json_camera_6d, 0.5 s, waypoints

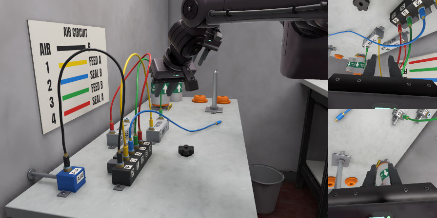R 140 -205 1098, -37 80 47, -90 -19 -38, 27. L -2 -50 743, -25 53 81, -93 9 -35, 27. Base. Camera 356, -1 -97 -26
{"right": {"position": [0.140, -0.205, 1.098], "rotation": [0.214, 0.570, -0.793, -0.903, -0.193, -0.383], "gripper": 0.027}, "left": {"position": [-0.002, -0.050, 0.743], "rotation": [0.261, 0.844, -0.469, -0.931, 0.092, -0.353], "gripper": 0.027}, "base": [0.000, 0.000, 0.000]}

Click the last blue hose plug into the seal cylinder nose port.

{"right": {"position": [0.142, -0.206, 1.098], "rotation": [0.214, 0.569, -0.794, -0.904, -0.193, -0.382], "gripper": 0.027}, "left": {"position": [-0.001, -0.050, 0.742], "rotation": [0.260, 0.844, -0.468, -0.931, 0.091, -0.354], "gripper": 0.027}, "base": [-0.010, -0.097, -0.167]}
